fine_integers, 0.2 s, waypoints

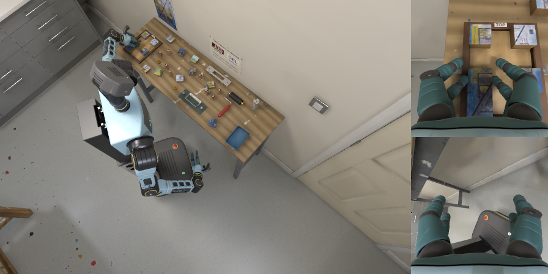R 300 -174 692, 33 77 -54, 36 -63 -69, 112, tips 19 -66 131, 19 66 131, -19 66 131, -19 -66 131. L 134 755 863, 56 30 -78, 47 -88 0, 54, tips 19 35 131, 19 -35 131, -19 -28 131, -19 31 132. Base. Camera 285 -584 2324, 6 32 -95, 95 -32 -5
30031,-17383,69192,-21866,-2330,-5906,11170,1859,-6591,13113,1857,6579,13117,-1857,6580,13117,-1857,-6578,13118,13354,75516,86349,-27306,-6885,-9693,5446,1858,3532,13105,1857,-3534,13120,-1857,-2829,13133,-1857,3085,13198,0,0,0

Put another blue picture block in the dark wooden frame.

30008,-17393,69201,-21859,-2325,-5903,11170,1859,-6583,13116,1857,6567,13122,-1857,6567,13122,-1857,-6567,13122,13279,75519,86408,-27309,-6874,-9684,5431,1858,3546,13106,1857,-3511,13134,-1857,-2529,13083,-1857,2685,13148,-1,-3,2
